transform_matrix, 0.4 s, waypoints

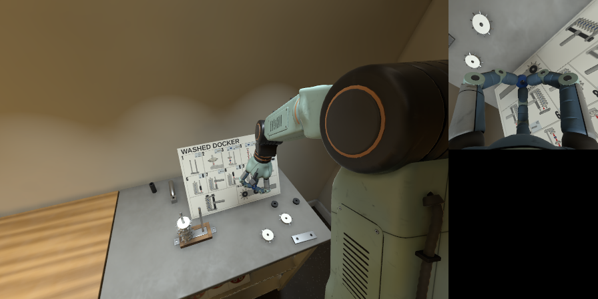R 425 -56 999, 0 9 -100, 95 30 3, 16, tips 0 -18 132, 13 7 132, -13 7 132. Base. Camera 54 184 1534, 74 -24 -63, -30 -95 0
matrix: -0.299 0.954 0.002 0.425 0.951 0.298 0.088 -0.056 0.083 0.028 -0.996 0.999; gripper: 0.016; thumb: 0.000 -0.018 0.132; index: 0.013 0.007 0.132; middle: -0.013 0.007 0.132
base: 0.000 0.000 0.000

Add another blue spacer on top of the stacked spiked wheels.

matrix: -0.306 0.952 -0.007 0.398 0.949 0.306 0.074 0.103 0.073 0.016 -0.997 1.038; gripper: 0.001; thumb: 0.000 -0.007 0.124; index: 0.000 -0.003 0.121; middle: 0.000 -0.002 0.122
